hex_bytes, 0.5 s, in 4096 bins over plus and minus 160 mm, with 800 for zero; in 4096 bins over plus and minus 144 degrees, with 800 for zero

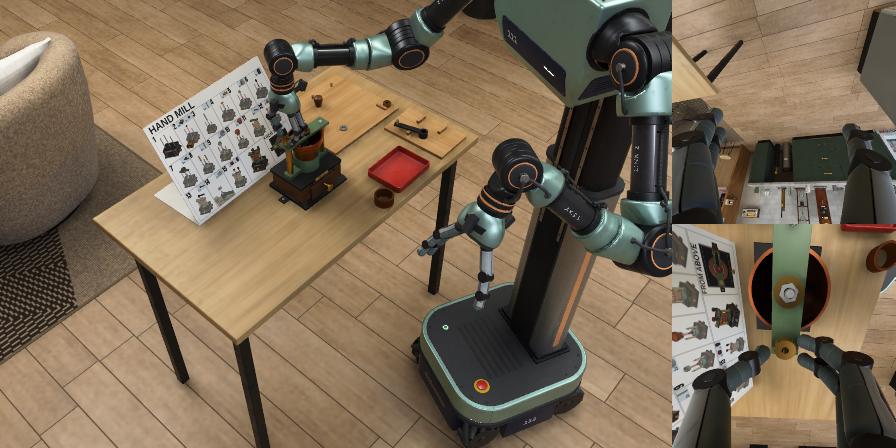R -153 1167 1422, 0 100 0, 80 0 -60, 29, tips 0 -24 146, 12 23 147, -12 23 147. L 189 971 786, -38 89 -24, 53 0 -85, 126, tips 0 75 145, 12 -74 147, -12 -74 147. Base. Camera 1382, -2 73 69, 100 2 0

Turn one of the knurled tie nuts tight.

7FB7FC8517FF7F9635FAC80087380180077E802800788801800800800800800800000800800800800800800800800800800800800
